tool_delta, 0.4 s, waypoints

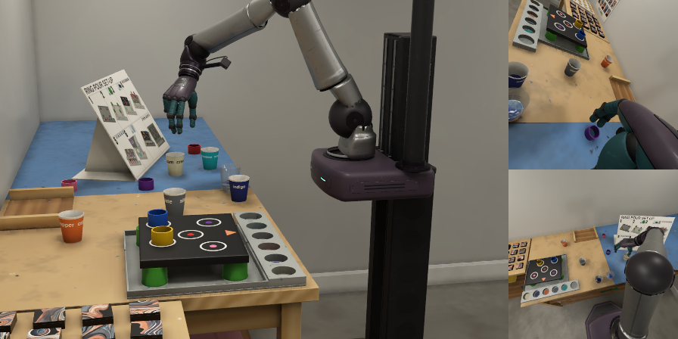R -190 397 1977, 0 100 0, -39 0 -92, 75, tips 15 2 125, 24 92 126, 7 92 125, -10 40 66, -21 38 59. Base. Camera 1399, 0 25 97, 100 -1 0

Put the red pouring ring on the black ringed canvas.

R442372530500500508501t500500500i500500500m500500500r500500500l500500499 B500500500
